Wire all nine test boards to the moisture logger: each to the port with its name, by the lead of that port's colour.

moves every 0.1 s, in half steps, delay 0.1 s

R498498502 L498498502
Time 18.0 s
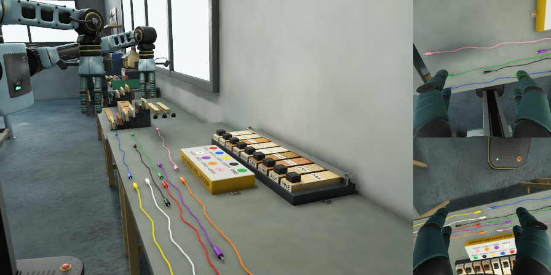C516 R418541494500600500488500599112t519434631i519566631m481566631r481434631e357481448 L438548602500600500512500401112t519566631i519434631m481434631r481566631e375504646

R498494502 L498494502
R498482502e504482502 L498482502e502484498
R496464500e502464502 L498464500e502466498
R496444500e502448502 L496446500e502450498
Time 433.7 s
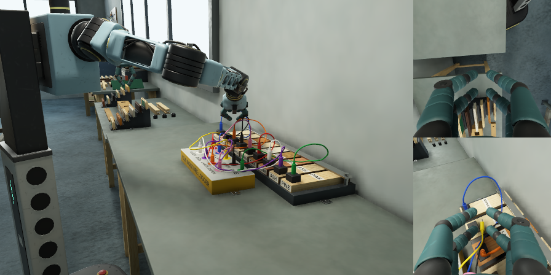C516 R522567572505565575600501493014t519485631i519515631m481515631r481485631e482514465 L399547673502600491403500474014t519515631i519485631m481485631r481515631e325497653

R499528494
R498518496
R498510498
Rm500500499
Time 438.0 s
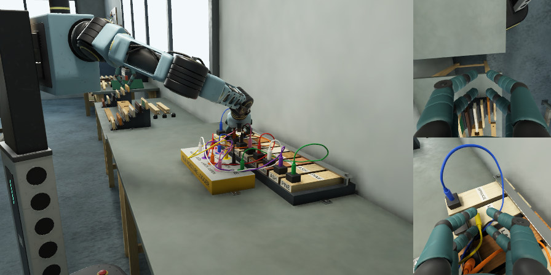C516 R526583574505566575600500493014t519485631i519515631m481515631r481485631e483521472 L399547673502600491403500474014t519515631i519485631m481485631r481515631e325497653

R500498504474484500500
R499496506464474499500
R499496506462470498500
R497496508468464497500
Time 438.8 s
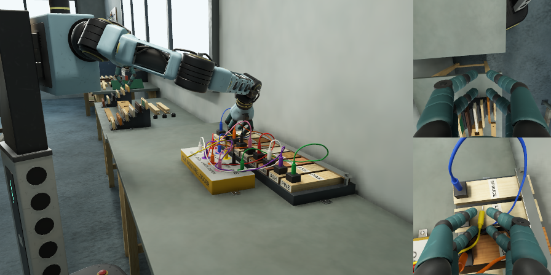C516 R525583576487585551597500526014t519485631i519515631m481515631r481485631e488520486 L399547673502600492403500474014t519515631i519485631m481485631r481515631e325497653

R493500507490454495500
R493502505494454497500
R495504506498458498500
R496508504500470500500
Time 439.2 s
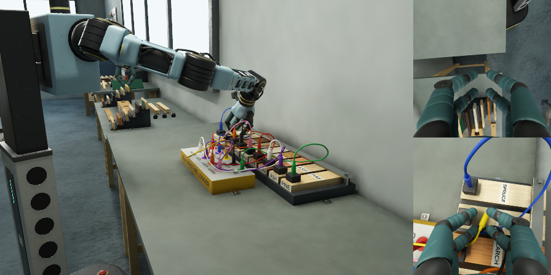C516 R524583577476588540586500551014t519485631i519515631m481515631r481485631e489520496 L399547673502600491403500474014t519515631i519485631m481485631r481515631e325497653

R496510500
R498508498500500500500
R501506494500514500500
R503504494500524500500
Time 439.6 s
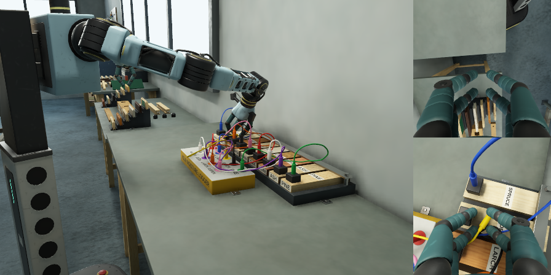C516 R524585578472588538581500558014t519484631i519515631m481515631r481485631e489521500 L399547673502600491403500474014t519515631i519485631m481485631r481515631e325497653

R503504494500530500500e502496474
R502504496500522500500
Rt500502501
Rt500501501m500501500
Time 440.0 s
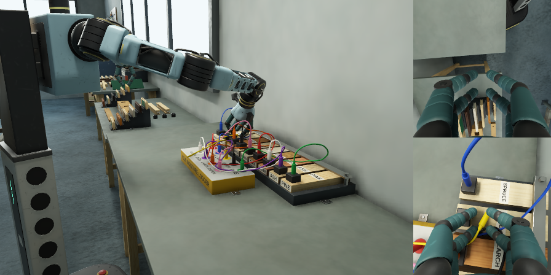C516 R524585577478588542589500547014t519484631i519515631m481514631r481485631e489520496 L399547673502600491403500474014t519515631i519485631m481485631r481515631e325497653

Rt500501500
R500502496500502500500
Rt500500499
Rm500502500
R498502496
Rr500500501
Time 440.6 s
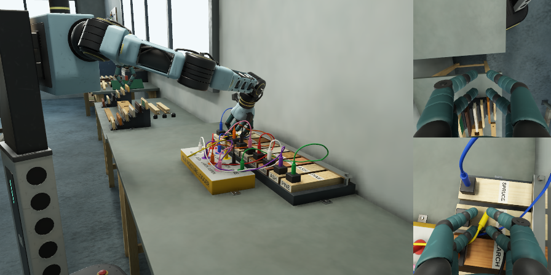C516 R524585577478588542589500546013t519485631i519515631m481514631r481485631e489520496 L399547673502600491403500474014t519515631i519485631m481485631r481515631e325497653

hold
Rm500502501
hold
R500498498504504500500
R502496500508508503500r500500499
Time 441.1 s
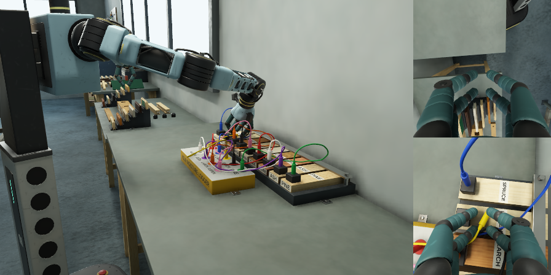C516 R524585577478588542589500546013t519485631i519515631m481515631r481485632e489520496 L399547673502600491403500474014t519515631i519485631m481485631r481515631e325497653

R504494500514512505500
R506494501517512508500
R504494498m500500501
R502496498508504503500m500499500
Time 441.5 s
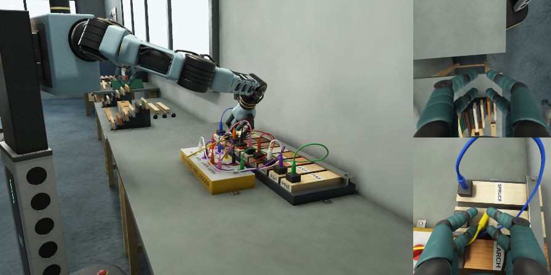C516 R525584578479584549592500540013t519485631i519515631m481516631r481485631e488521494 L399547673502600491403500474014t519515631i519485631m481485631r481515631e325497653

hold
hold
R504500500502504500500
R510500503500510500500
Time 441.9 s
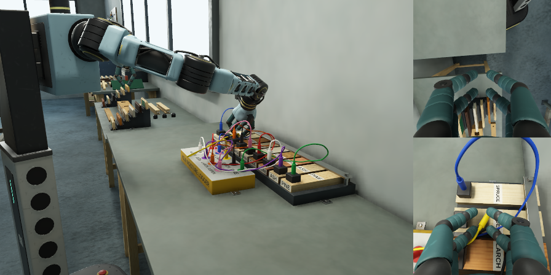C516 R525584578478583551592500539013t519485631i519515631m481515631r481485631e488521493 L399547673502600491403500474014t519515631i519485631m481485631r481515631e325497653

R515500507500518500500
R517500508500524500500
R513500507500532500500
R506500503502540500500
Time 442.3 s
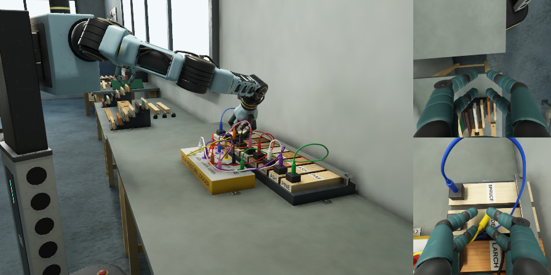C516 R528584579484583553596500529013t519485631i519515631m481515631r481485631e488521493 L399547673502600491403500474014t519515631i519485631m481485631r481515631e325497653

R500498502504544500500
R496498498506546501500m500501500
R496498498512544499500
R496498496518542500500
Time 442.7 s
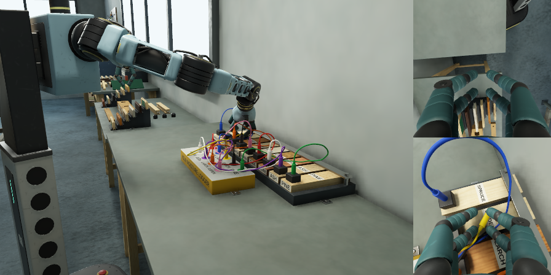C516 R529584580498582557600500503013t519485631i519515631m481515631r481485631e488521488 L399547673502600491403500474014t519515631i519485631m481485631r481515631e325497653

R495498491530534499500
R495498489536524497500
R497498490528514497500
R499498494516506498500
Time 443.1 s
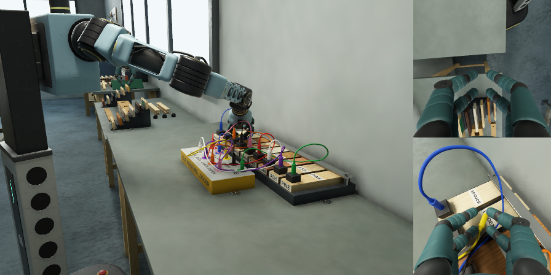C516 R529584579511571569599500484013t519485631i519515631m481515631r481485631e485521479 L399547673502600491403500474014t519515631i519485631m481485631r481515631e325497653

Re500498498
hold
hold
hold
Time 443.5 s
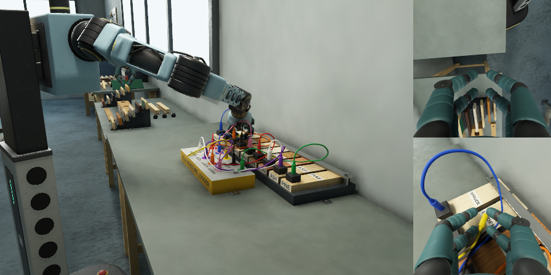C516 R529584579512569572598500483013t519485631i519515631m481515631r481485631e485521477 L399547673502600491403500474014t519515631i519485631m481485631r481515631e325497653

hold
R498500504498500500500
R499502506494500499500
R499502506
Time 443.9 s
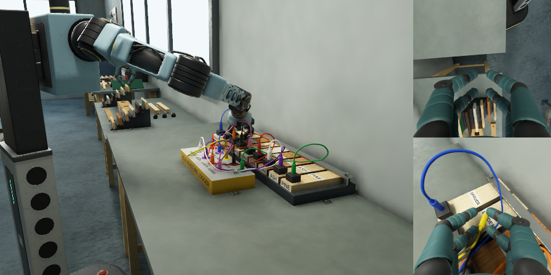C516 R529584579512569571599500483013t519485631i519515631m481515631r481485631e485521477 L399547673502600491403500474014t519515631i519485631m481485631r481515631e325497653

hold
R498498500500502500500
hold
hold
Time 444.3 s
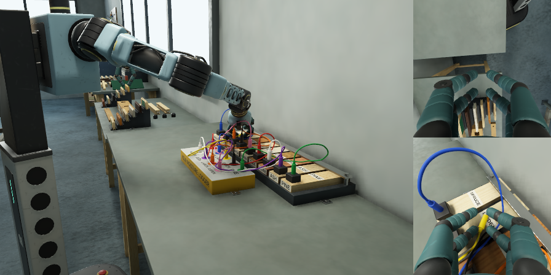C516 R529584580512571570598500483013t519485631i519515631m481515631r481485631e485521478 L399547673502600491403500474014t519515631i519485631m481485631r481515631e325497653

hold
R500500498
R500502498
hold
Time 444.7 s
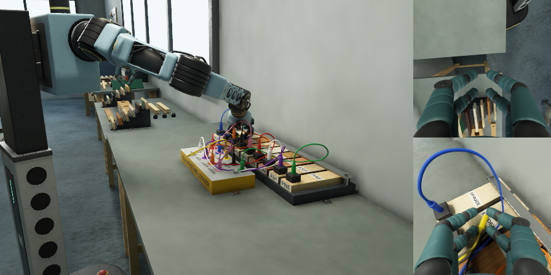C516 R529584580512571570598500482013t519485631i519515631m481515631r481485631e485521478 L399547673502600491403500474014t519515631i519485631m481485631r481515631e325497653

hold
hold
Rm500486496r500514496
Rr500517494
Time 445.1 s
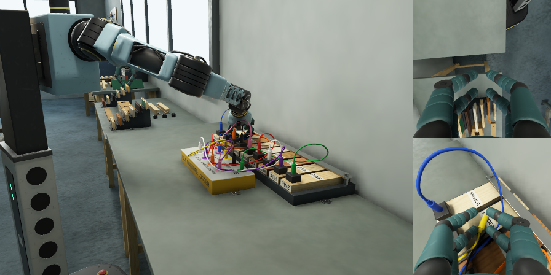C516 R529584580512571570598500482013t519485631i519515631m481515631r481485631e485521478 L399547673502600491403500474014t519515631i519485631m481485631r481515631e325497653

Rr500517494
Rm500482492r500520491
Rm500479490r500521489
Rm500481491
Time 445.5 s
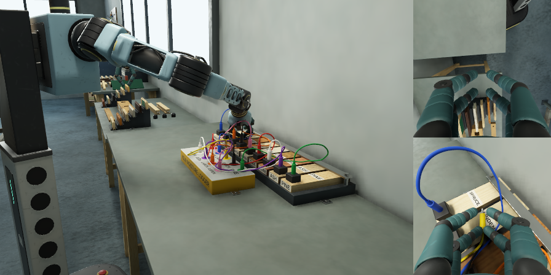C516 R529584580512571570598500482013t519485631i519515631m481507629r481496628e485521478 L399547673502600491403500474014t519515631i519485631m481485631r481515631e325497653

Rr500515491
Rm500484492
hold
hold
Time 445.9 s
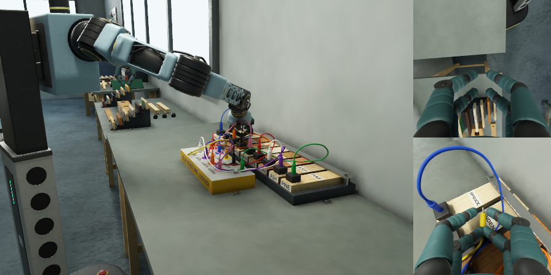C516 R529584580513571570598500482013t519485631i519515631m481507630r481497628e485521478 L399547673502600491403500474014t519515631i519485631m481485631r481515631e325497653

R498498500t500498500i500502500m500507501r500491502
R498492500498500500500m500510501r500486503
R500484504492496501500r500486504
R501478508482492502500r500489503
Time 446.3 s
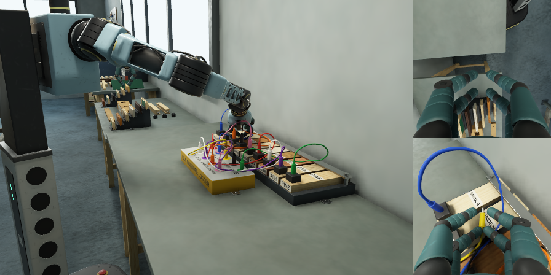C516 R529584580512571569598500482016t519484631i519516631m481512630r481490629e485521478 L399547673502600491403500474014t519515631i519485631m481485631r481515631e325497653

R502478516476488504500r500495501
R504482524472486503500
R504490524474486502500
R502498520480490502500
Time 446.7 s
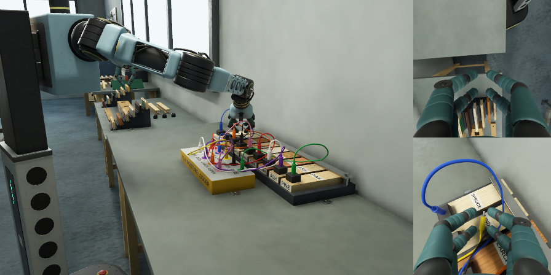C516 R530581583506580559599500489017t519483631i519517631m481517631r481483631e488519484 L399547673502600492403500474014t519515631i519485631m481485631r481515631e325497653

R501500510488494501500
hold
R500498498498500500500
hold
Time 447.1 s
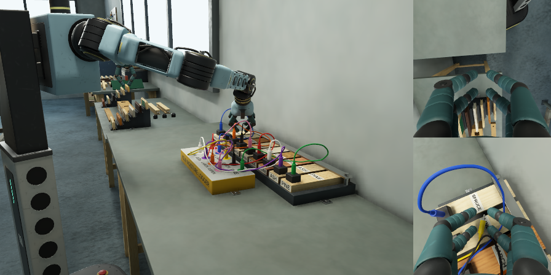C516 R530581585504585553600500493017t519483631i519517631m481517631r481483631e489519491 L399547673502600491403500474014t519515631i519485631m481485631r481515631e325497653

hold
hold
R498500500500504500500
R496502500500508500500
R498504500500514500500
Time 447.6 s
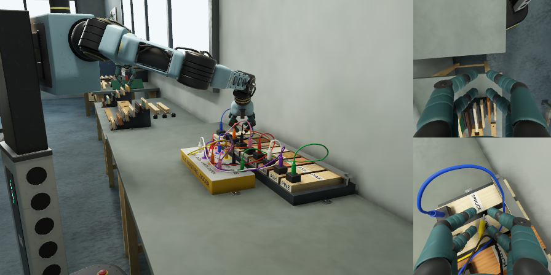C516 R530581585504585553600500492017t519483631i519517631m481517631r481483631e489519491 L399547673502600491403500474014t519515631i519485631m481485631r481515631e325497653

R498508498500520500500
R500516498500522500500
R498522498500518500500
R498522498500512500500
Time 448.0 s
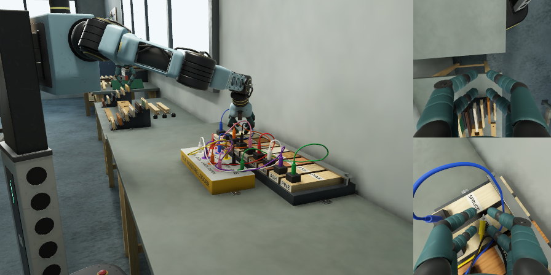C516 R530583585510585552598500481017t519483631i519517631m481517631r481483631e489519490 L399547673502600491403500474014t519515631i519485631m481485631r481515631e325497653

R500516498
R500510498
hold
hold
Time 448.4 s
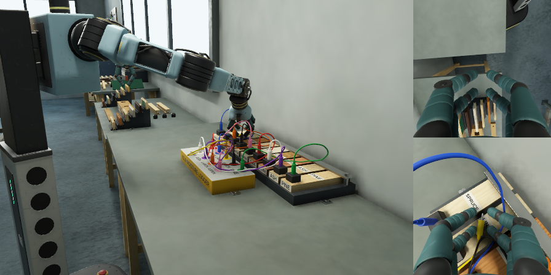C516 R530585585512585552597500477017t519483631i519517631m481517631r481483631e488520491 L399547673502600491403500474014t519515631i519485631m481485631r481515631e325497653

hold
R498504498t500504501i500495500m500496501r500504501
R498502498
Rt500505500i500495500r500504500
Rt500506500i500494500m500494500r500506500
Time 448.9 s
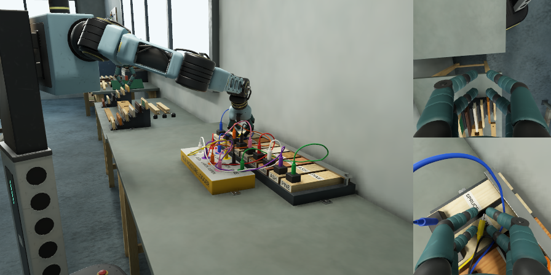C516 R530585585512585552597500477011t519487632i519513631m481515632r481484632e488520491 L399547673502600491403500474014t519515631i519485631m481485631r481515631e325497653

Rt500506500i500495500m500494500r500506500
Rt500506500i500495500m500494500r500501500
Rt500506500i500494500m500498500
Rt500506500i500494500m500499499r500499499
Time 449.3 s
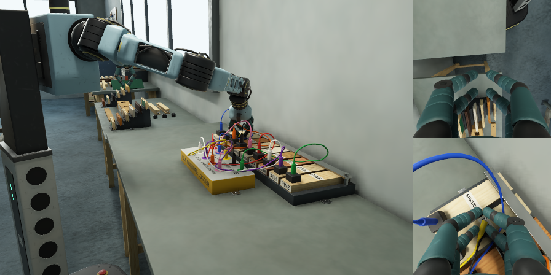C516 R530585585512585552597500477000t519493632i519508631m481513632r481487632e488520491 L399547673502600491403500474014t519515631i519485631m481485631r481515631e325497653

Rt500506499i500494499
Rt500504499m500497499r500502499
Rt500506497i500491496m500491498r500508498
Rt500510495i500486493m500486495r500513495
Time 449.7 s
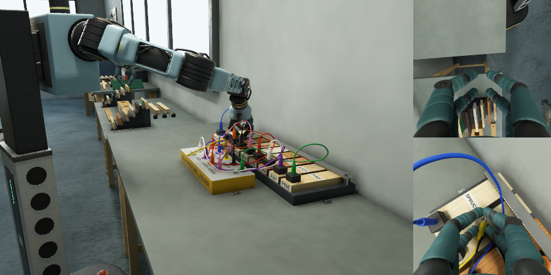C516 R530585585512585552597500477000t519495633i519507633m481513631r481486631e488520491 L399547673502600491403500474014t519515631i519485631m481485631r481515631e325497653

Rt500513493i500480490m500481492r500518493
Ri500480489r500517492
Rm500482492
Rr500516493
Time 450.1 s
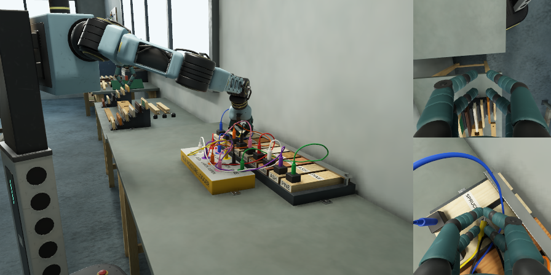C516 R530585585512585552597500477000t519496632i519507632m481511631r481489631e488520491 L399547673502600491403500474014t519515631i519485631m481485631r481515631e325497653

Ri500481490
hold
R498498498
R498492498
R498484498t500510494i500483491m500485493r500514494
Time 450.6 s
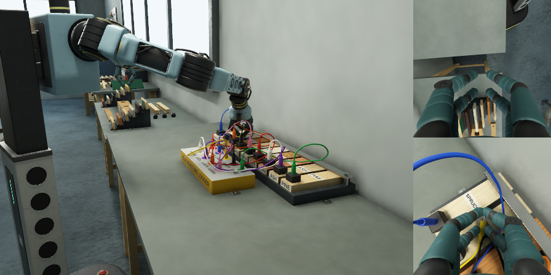C516 R530585585512585551597500477000t519496632i519507632m481510631r481489631e488520491 L399547673502600491403500474014t519515631i519485631m481485631r481515631e325497653

R498482498t500507497i500489495m500494498r500506498
R500480500i500488494m500496498r500504498
R500480500t500508497i500488495
R498484498t500509496i500487494m500495498r500505498
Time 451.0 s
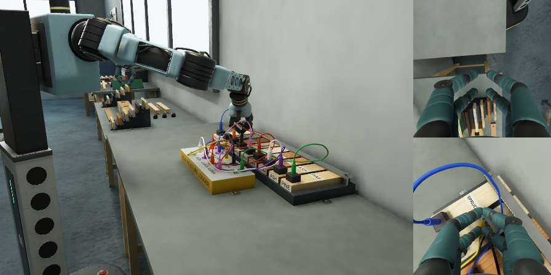C516 R530582585512585552597500477000t519495632i519507632m481505629r481493629e489519490 L399547673502600491403500474014t519515631i519485631m481485631r481515631e325497653

Rt500510495i500486493m500493497r500507497
Rt500511495i500484492m500492496r500509496
Rt500511494i500483491m500490495r500510495
Rt500512494i500482491m500489495r500511495
Ri500481490m500488494r500512495
R498500498504496498500t500511494i500482491m500490495r500510495
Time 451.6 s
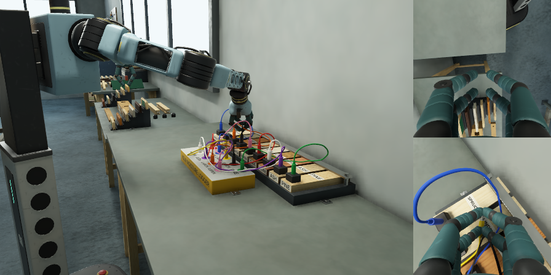C516 R530580585512585552597500477000t519496631i519507632m481505629r481493629e489518490 L399547673502600491403500474014t519515631i519485631m481485631r481515631e325497653

R496500498510486497500t500502497i500492495m500498498r500503498
R498500498514482497500t500492499i500504498m500507501r500494501
R498500498t500488500i500509499m500511502r500491502
R500500498506494499500
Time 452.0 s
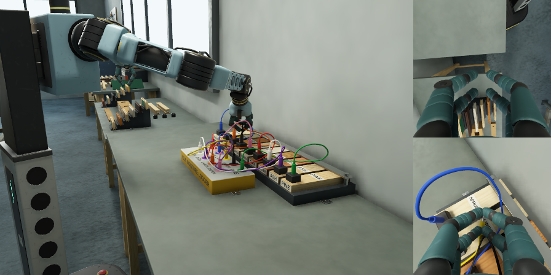C516 R530581585510582556599500483000t519494631i519507631m481506629r481492629e488519488 L399547673502600491403500474014t519515631i519485631m481485631r481515631e325497653

hold
Rt500498500
Ri500502500
hold
